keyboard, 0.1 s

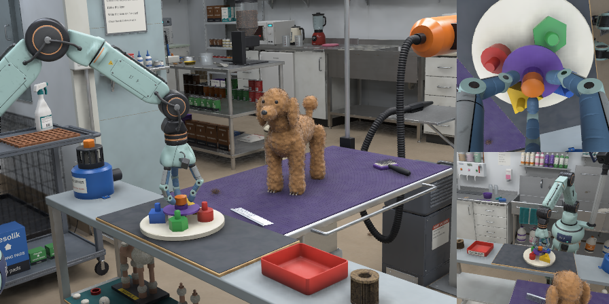R -155 502 1564, 0 100 1, -98 0 21, 41, tips 0 -29 146, 25 14 146, -25 14 147. Base. Camera 597, -1 24 97, 100 5 0

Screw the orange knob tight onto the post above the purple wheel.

> q4
